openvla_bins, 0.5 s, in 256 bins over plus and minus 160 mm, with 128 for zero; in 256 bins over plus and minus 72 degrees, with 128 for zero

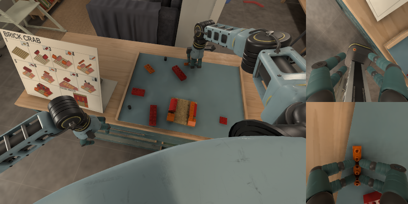R 225 -217 796, 0 45 89, 7 89 -45, 6, tips 19 -11 108, 19 11 108, -19 11 108, -19 -11 108. L -225 126 553, 0 45 89, 79 -54 28, 49, tips 18 33 131, 19 -33 131, -19 -33 131, -19 33 131. Base. Head -19 63. Camera 1447, 0 -45 -89

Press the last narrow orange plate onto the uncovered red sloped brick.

127 122 114 128 128 127 0 128 128 128 128 128 128 128 128 128 128 129 127 128 128 128 128 128 128 113 128 128 128 128 128 128 128 128 128 128 128 128 128 128 128 128 128
